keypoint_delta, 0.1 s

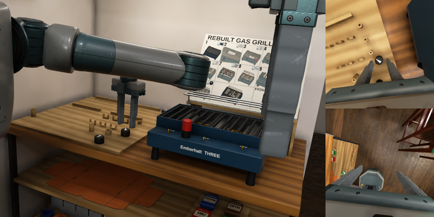R 133 107 350, 0 100 0, -30 0 -96, 128. L -107 404 1180, 0 100 0, 81 0 -59, 48. Base. Camera 468, 2 27 96, 100 -8 0

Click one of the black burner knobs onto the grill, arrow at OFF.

R500500500500500501500500501 L499526499499501502499500502 B500500500
